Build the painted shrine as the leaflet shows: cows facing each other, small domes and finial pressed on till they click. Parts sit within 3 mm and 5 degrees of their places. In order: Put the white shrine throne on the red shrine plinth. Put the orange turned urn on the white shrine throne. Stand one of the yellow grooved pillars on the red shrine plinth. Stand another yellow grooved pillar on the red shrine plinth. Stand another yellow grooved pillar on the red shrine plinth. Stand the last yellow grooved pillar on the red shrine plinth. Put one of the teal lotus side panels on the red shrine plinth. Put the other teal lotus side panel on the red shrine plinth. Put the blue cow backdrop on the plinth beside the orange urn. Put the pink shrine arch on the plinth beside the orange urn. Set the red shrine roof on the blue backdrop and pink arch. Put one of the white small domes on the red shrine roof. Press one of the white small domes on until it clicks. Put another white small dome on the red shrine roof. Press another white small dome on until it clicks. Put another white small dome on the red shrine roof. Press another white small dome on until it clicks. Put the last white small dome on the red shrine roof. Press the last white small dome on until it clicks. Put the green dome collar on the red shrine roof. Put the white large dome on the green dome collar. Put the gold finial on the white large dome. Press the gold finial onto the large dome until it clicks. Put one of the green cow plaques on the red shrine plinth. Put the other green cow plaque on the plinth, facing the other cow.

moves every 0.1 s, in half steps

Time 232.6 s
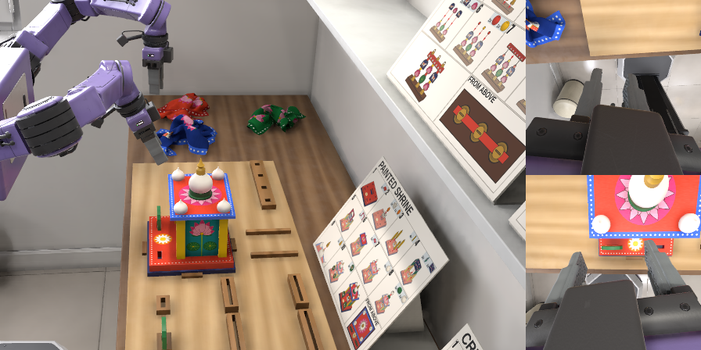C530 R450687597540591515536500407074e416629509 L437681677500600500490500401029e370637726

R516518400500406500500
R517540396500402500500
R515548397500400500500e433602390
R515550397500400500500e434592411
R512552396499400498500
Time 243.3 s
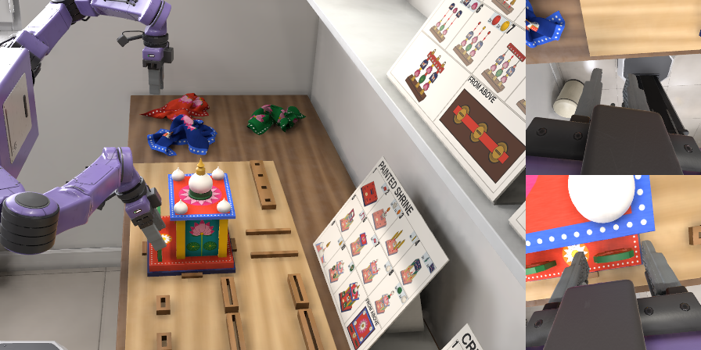C530 R454727570541591506515500401068e409664487 L438681677500600500490500401029e370637726

R491378445497496519500
R486384425495494524500e448456458
R482390412495494528500
R481394403494494531500
R481396399493494534500
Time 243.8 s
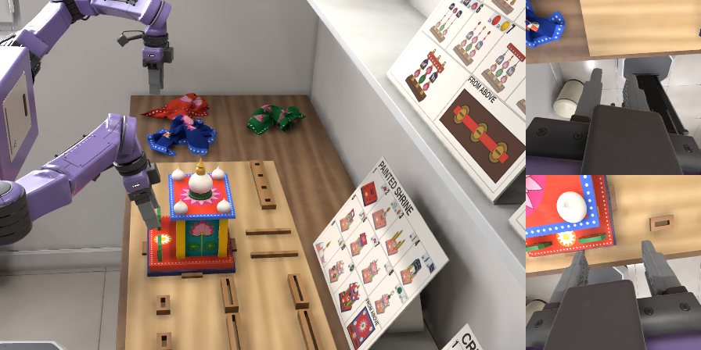C530 R452705557527596505518500402068e399655479 L438681677500600500490500401029e370636726

R481396399493492534500
R480398402493492534500
R481406410494494531500
R483418420494494527500e480480494
R489436437495496522500e488486497
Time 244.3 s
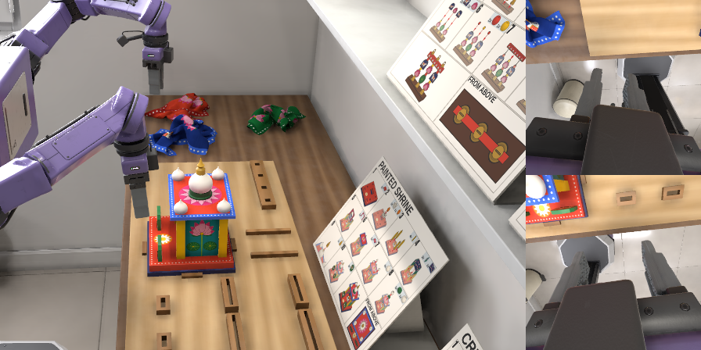C530 R448686539507600502522500403068e392649475 L437681677500600500490500401029e370636726

R492454453496496515500
R497470473
R498484486
R498494495499500503500
hold
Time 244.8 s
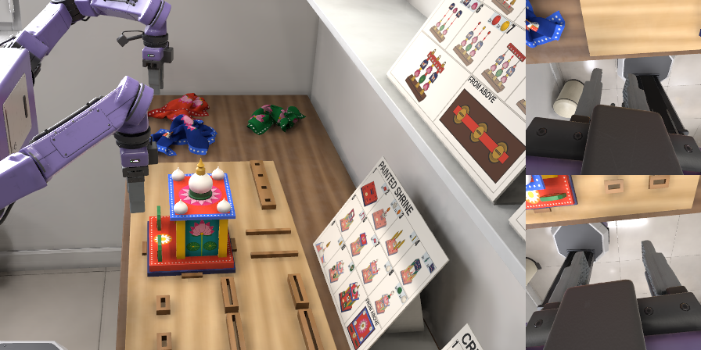C530 R447680533501600500524500403068e390648475 L437681677500600500490500401029e370637726

hold
hold
hold
hold
hold
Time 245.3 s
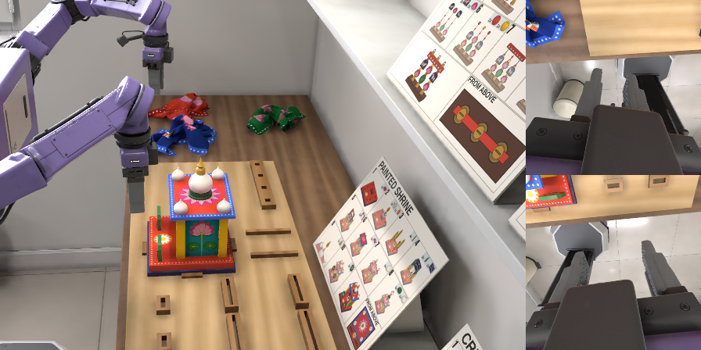C530 R447680533500600500524500403068e391648475 L437681677500600500490500401029e370637726

hold
hold
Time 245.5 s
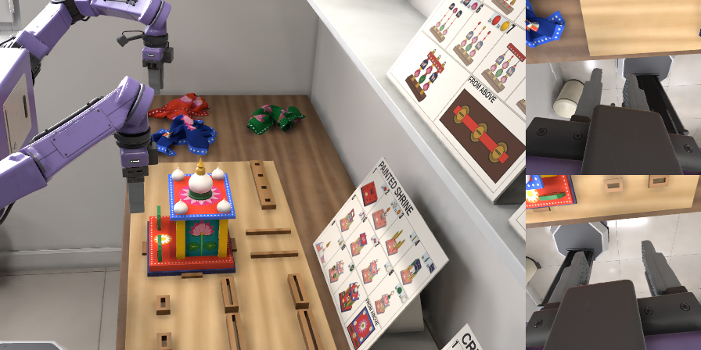C530 R447680533500600500524500403068e391648475 L437681677500600500490500401029e370637726

hold
hold
hold
hold
hold
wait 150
done
